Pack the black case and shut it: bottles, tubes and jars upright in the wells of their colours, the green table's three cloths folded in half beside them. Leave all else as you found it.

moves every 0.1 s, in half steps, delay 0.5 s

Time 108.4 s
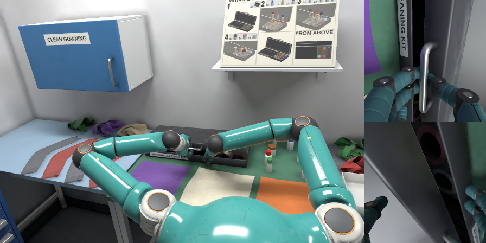C524 R522656513502555584449573454112t500436646i512565646m488565646e592605446 L495652512526561575520420557000t500504644i512496645m488496645e409614443

R495498461t500505501i500495501m500494501
R488492432e484478491
R483488417502504501500t500503500i500498500m500497500e483472489
R489486417498506504500t500504500i500497500m500497500e485476489
R501486426493512506500t500500499i500498499m500498499
R512486436487518510500t500501499i500498499m500497499
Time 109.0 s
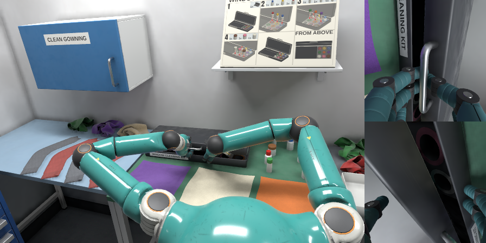C524 R522656511504553585448573456105t500439647i512561647m488562647e591604446 L495652512527561575520420557000t500504644i512496645m488496645e409614443

R520486448484522513500t500501499i500498499 L498488495
R525486461484522513500t500504500i500497500m500497500 L499478497
R528488470486522513500t500513500i500490501m500490501 L500462504497500501500
R530488476486524513500t500503500i500496500m500497500 L502450512
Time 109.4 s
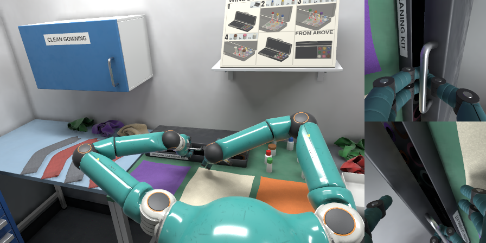C524 R520653494506553584445572458097t500443647i512558648m488557647e589599444 L495652512527561575520420557000t500504644i512496645m488496645e409614443

R530488480484524513500t500498500i500499500m500499500 L505444515497500503500
R529488482484522513500t500502500i500496500m500496500 L504442517495500502500e518478510
R529490482484522513500t500499500i500499500m500499500 L505444519495500502500i500513494e519476510
R532490481486524513500t500503500i500497500m500497500 L507446520m500513494
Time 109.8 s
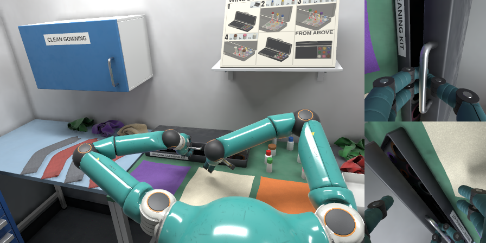C524 R524651484512562577434563459093t500445646i512555647m488554647e591597442 L495650512527561575520421557000t500504644i512496645m488496645e409614443

R530490480486524513500t500510499i500491499m500491499 L508446523497500501500
R530490480484522513500t500500499i500500499m500500499 L508448527495500502500
R531488483484522513500t500506500i500496500m500495500e529494488 L509448530495500502500
R531490483486522513500t500499500i500500501m500501500 L511450531497498501500t500485491
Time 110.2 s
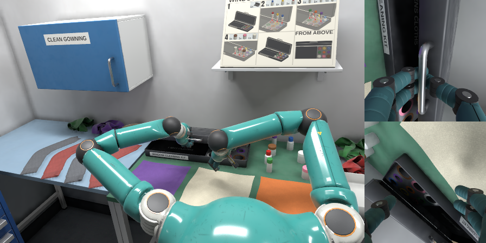C524 R531649479518572567422551465084t500448646i512550647m488550647e595596442 L497640515526564572522423560000t500502643i512496645m488496645e412611445

R530490480486522513500i500497500m500498500 L510454533497498501500
R532490481484522513500t500504500i500493500m500494500 L511456535497500501500
R531490483484524513500t500502500i500499500m500498500 L512458538497500501500e536480517
R531490483485524515500t500507500i500496500m500495500 L514462539e537478516
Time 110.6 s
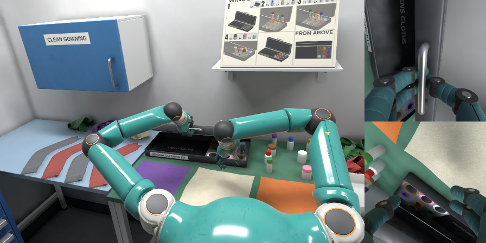C524 R538647475521582554412539475071t500455646i512544646m488543646e601596440 L498630521525567569523426563000t500502643i512497645m488496645e417607449

R532490481486522513500t500501500i500501500m500501500 L514466539
R532490481486522513500t500502500i500498500m500499500 L515468541
R531490483484522513500 L514470543
R533490484484522513500t500502500i500497500m500498500 L514474543
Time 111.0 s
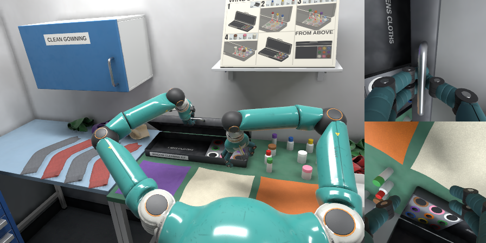C524 R545645471520589540405527487069t500455646i512542647m488542646e608596438 L501621528524570567524429566000t500501643i512497645m488496645e425604454

R532490481486522513500t500504499m500497500 L516478544
R532490481486522513500t500503500i500497500m500497500 L518480545
R532492481484522513500t500505500i500496500m500496500 L517482546502500501500
R531492483484522513500t500510499i500492499m500492499 L516484548504500500500
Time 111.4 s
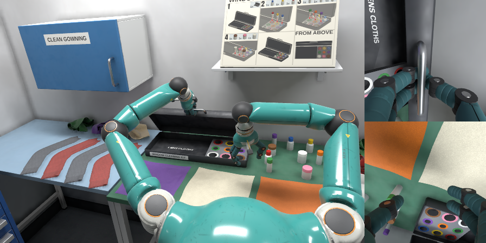C524 R552643467516595527401516502063t500460646i512540647m488539646e616597435 L504614537524571566524429567000t500501643i512497645m488496645e433601458

R528492486486520512500t500502500i500498500m500498500 L516488548
R523494488490514509500t500498500 L516490548505500498500
R514496493493510506500 L518494549507498499500
R506498496497506503500t500498500 L518498549507498499500
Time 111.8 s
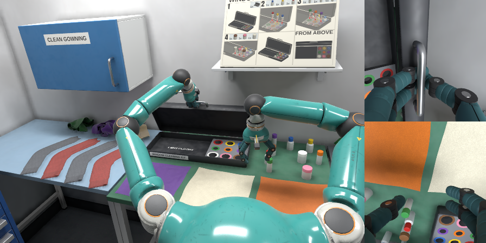C524 R560640462508599511402506519057t500463645i512537647m488537646e626599431 L508609548524571566524430567000t500501643i512497645m488496645e446599463

R503500497 L518500549505500498500
L516500548505500498500
R500500500499500502500 L513502540505500498500
L510504533
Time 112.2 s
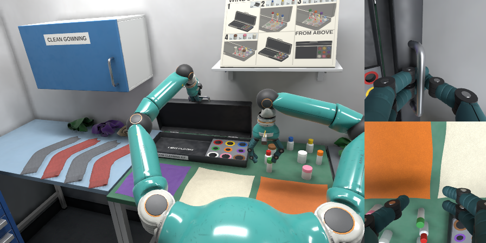C524 R565639459502600502405501531049t500467645i512533647m488533646e631600428 L511607558525569568524428565000t500501643i512497645m488496645e454599466

R500500500500500500500 L506504522503498499500
L505502513t500488493i500510495m500511495
L501500507502500501500t500494497i500505498m500505498
Lt500501500i500500501m500501500
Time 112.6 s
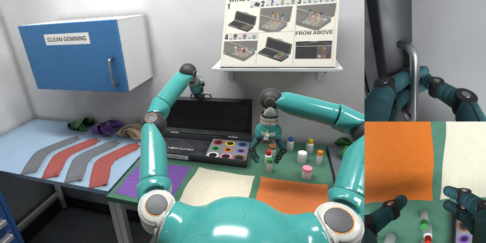C524 R566639458500600500406500533052t500465645i512534647m488534646e632601427 L516607570526566571522425562000t500501643i512497645m488497645e470601469

Lt500503501i500498501m500498501
hold
hold
hold
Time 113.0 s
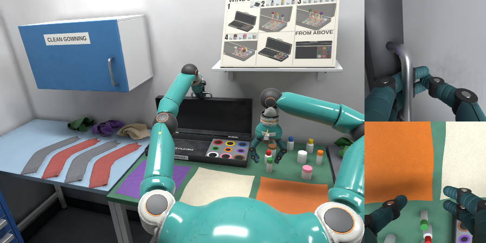C524 R566639458500600500406500534052t500465645i512534647m488534646e632601427 L517607574526565572521424561000t500501643i512497645m488497645e476602469

R501500503e499494497
R501502503
hold
hold
hold
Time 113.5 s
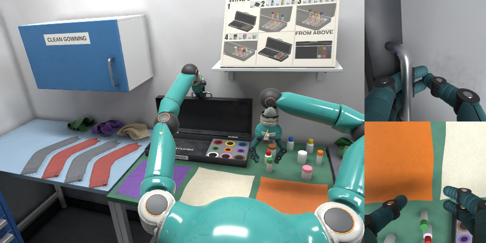C524 R566639458500600500406500534052t500465645i512534647m488534646e632601427 L517607574526564572522423560000t500504644i512496646m488496646e477602469

L499500497t500501500
L498498495t500503501i500497501m500497501
L498496490t500511502i500490501m500490501
L497494488t500507502i500494501m500494501
L494496484t500511501i500488500m500488500
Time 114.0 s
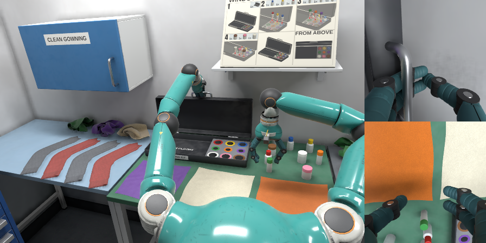C524 R566639458500600500406500534052t500465645i512534647m488534646e632600427 L517607574526564572522423560000t500504644i512495646m488495646e477602469

L493498482t500504500i500493500m500493500
L493498480t500507500i500488500m500489500
R499500502 L493498480i500489501m500490501
L494500482i500490501m500490501
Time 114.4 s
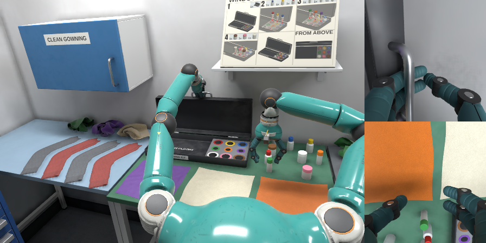C524 R566639458500600500406500534052t500465645i512534647m488534646e632600427 L517607573526564572522423560000t500508645i512493646m488493646e474602469

L495502487
R500500500 L497502492i500495501
L498502495
Li500497501
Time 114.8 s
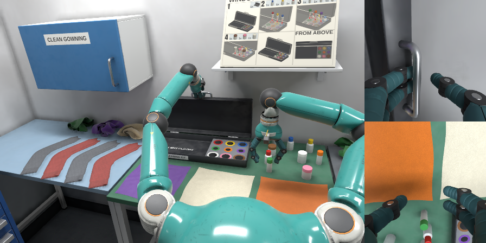C524 R566639458500600500406500534052t500465645i512534647m488534646e632600427 L515605568525564572522423560017t500518646i512484646m488484646e464600468

Li500498501m500498501
Li500499501
Lm500499501
Lt500496499i500502500m500502500
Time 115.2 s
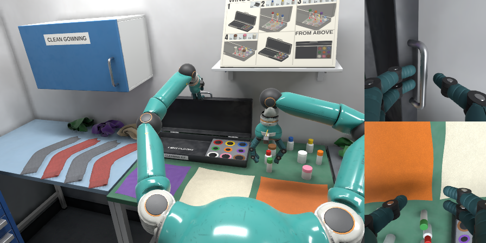C524 R566639458500600500406500534052t500465645i512534647m488534646e632600427 L514605566526564572522423560025t500520646i512478646m488478646e461600468

L500498500t500496500i500505500m500505500
L499496497t500495500i500505500m500505500
Lt500496500i500505500m500505500
Lt500495500i500505500m500505500
L500498500t500495500i500505500m500505500
Lt500495500i500505500m500505500
